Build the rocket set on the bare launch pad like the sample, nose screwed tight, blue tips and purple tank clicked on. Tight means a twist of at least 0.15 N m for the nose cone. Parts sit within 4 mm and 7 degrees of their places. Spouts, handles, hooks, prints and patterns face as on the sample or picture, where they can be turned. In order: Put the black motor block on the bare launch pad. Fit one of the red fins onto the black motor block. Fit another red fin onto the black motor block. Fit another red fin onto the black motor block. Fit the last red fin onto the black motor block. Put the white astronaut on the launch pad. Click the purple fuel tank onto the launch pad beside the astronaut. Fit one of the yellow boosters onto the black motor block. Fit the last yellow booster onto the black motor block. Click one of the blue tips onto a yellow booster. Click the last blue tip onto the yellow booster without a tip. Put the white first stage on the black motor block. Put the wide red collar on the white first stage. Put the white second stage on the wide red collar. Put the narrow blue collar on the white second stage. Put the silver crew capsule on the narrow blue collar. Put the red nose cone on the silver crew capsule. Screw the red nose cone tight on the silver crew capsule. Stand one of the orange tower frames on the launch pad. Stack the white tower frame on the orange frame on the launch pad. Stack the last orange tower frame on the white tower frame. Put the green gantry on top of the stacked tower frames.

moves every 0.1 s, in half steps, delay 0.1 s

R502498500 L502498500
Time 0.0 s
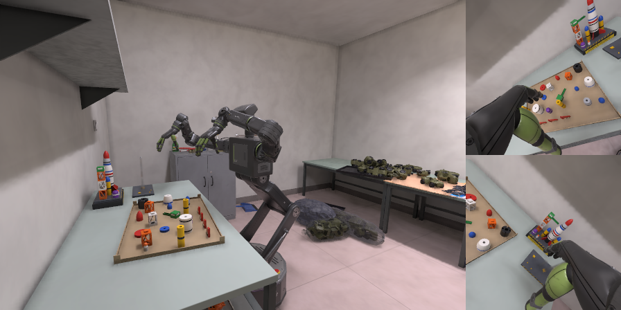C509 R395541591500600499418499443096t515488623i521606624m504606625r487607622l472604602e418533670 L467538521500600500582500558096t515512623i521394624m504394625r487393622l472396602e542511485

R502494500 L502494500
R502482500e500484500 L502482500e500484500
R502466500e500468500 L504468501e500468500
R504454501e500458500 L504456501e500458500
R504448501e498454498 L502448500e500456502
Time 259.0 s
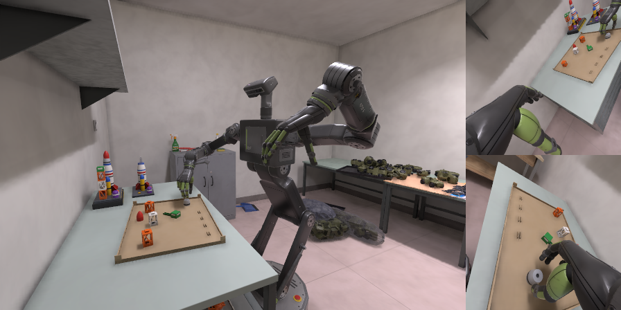C509 R437597533499600499482499402050t515514624i524579625m506579625r490540566l478539559e453548632 L538525381500600501600500496096t515512623i521394624m504394625r487393622l472396602e607509427

hold
R495502503
R493508503
R491520502
R489530502
R493534503
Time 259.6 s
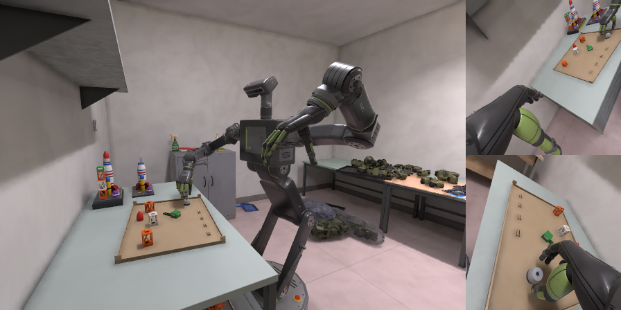C509 R435600534499600500482499402050t515514624i524579625m506579625r490540566l478539559e453548632 L538525381500600501600500496096t515512623i521394624m504394625r487393622l472396602e607509427

R498534502
R500524502
R500510502
R500502502500500500500
hold
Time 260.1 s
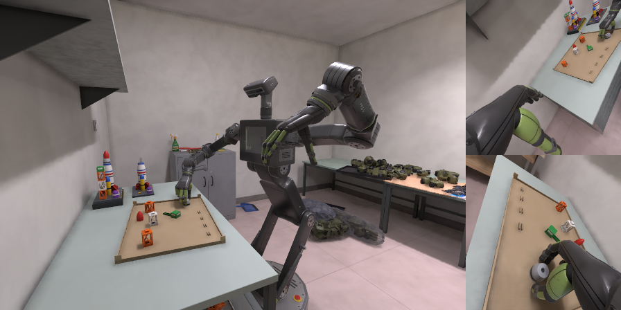C509 R434607534499600499482499402050t515514624i524579625m506579625r490540566l478539559e454551631 L538525381500600501600500496096t515512623i521394624m504394625r487393622l472396602e607509427

hold
Rt500505500i500495500m500495500
hold
Rt500505500i500495500m500496500
R500500502t500504500i500495500m500496500
Rt500504500i500495500m500496500
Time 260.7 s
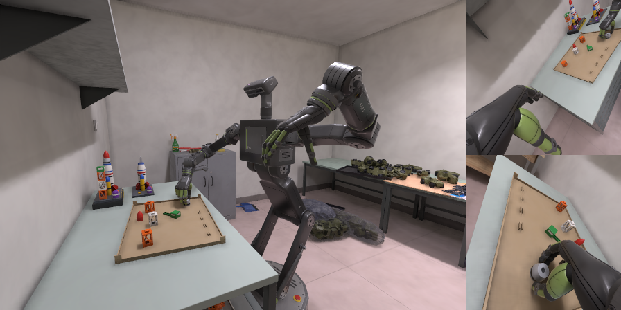C509 R434607533499600500482500402040t515519624i524574625m506574625r490540566l478539559e454552631 L538525381500600501600500496096t515512623i521394624m504394625r487393622l472396602e607509427

Rt500504500i500495500m500496500
Rt500504500i500495500m500496500
Rt500499500i500501500m500496500
R502498502m500496500
Rt501506499i499497500m500499500
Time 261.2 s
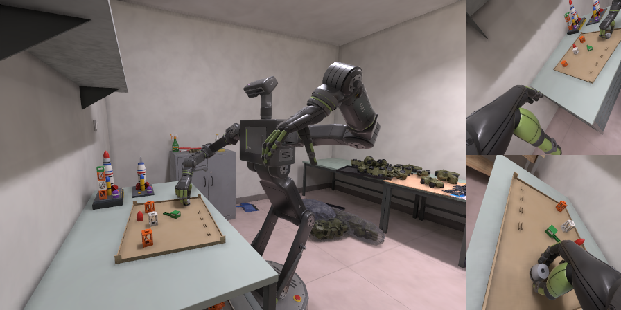C509 R434607533499600500482499402033t515521625i524569626m506569625r490540566l478539559e454552631 L538525381500600501600500496096t515512623i521394624m504394625r487393622l472396602e607509427

Rt501515497i499492499m500497499r500500498l501500498
Rm500497498r500500497
Rt501514497i499493498m500495498r500500497l501500497
Rt501515497i499492498m500494498r500500497
R500496502t501516497i499491498m500493498r500500497l500500498
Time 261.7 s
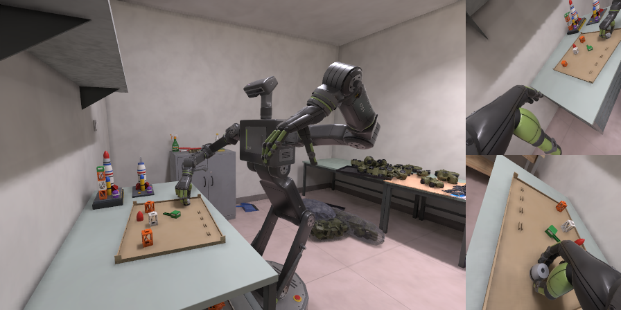C509 R434607533499600500482499402030t515523624i524569626m506568625r490540563l479540557e454552631 L538525381500600501600500496096t515512623i521394624m504394625r487393622l472396602e607509427

R499488504r500500497l500500498
R494474507500502500500t501516496r500500497l500500498
R485460513500508500500t502517496i498490498r500500497l500501498
R473452523500514500500l500501498
R456446536500522500500m500492497r500501498l500501498
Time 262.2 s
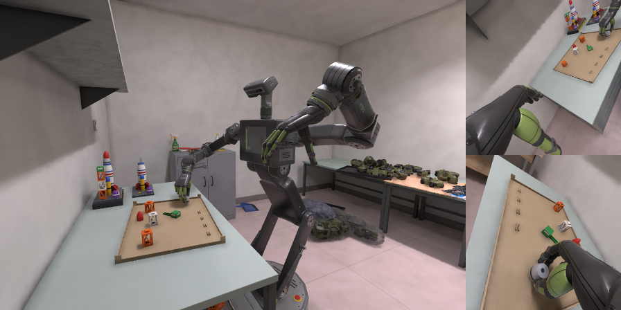C509 R431601535499600500478500402030t515524624i524569626m506568625r491540559l479540553e453547633 L538525381500600501600500496096t515512623i521394624m504394625r487393622l472396602e607509427

R444444544500528500500t502518495i499490497l500501498
R435446550500532500500i499489497
R430450555500536500500r499501499l500501499
R428452555500536500500t502519495
R430452555500536500500r499502499
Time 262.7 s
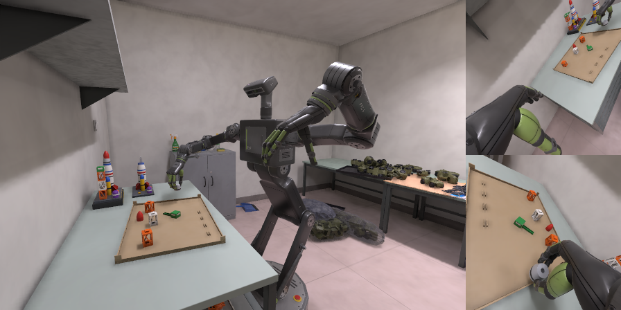C509 R416588547499600500453499412029t515524624i524568626m506568625r490541557l478542551e453535640 L538525381500600501600500496096t515512623i521394624m504394625r487393622l472396602e607509427

R430450555500536500500t502520495i498489497m500492497
R430450555500536500500m500491497
R428450555500536500500
R430450555500536500500
R430450555500534502500
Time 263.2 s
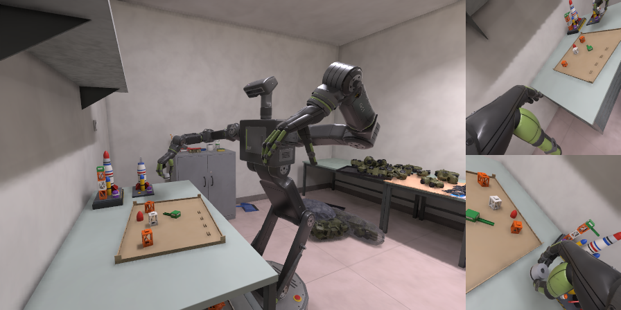C509 R394573563500600499424499435029t515524624i524568626m506567625r490542556l478542551e454524643 L538525381500600501600500496096t515512623i521394624m504394625r487393622l472396602e607509427

R430452553500534502500
R430452553500536500500
R430450553502536500500
R430450555502536500500
R430452555502536500500
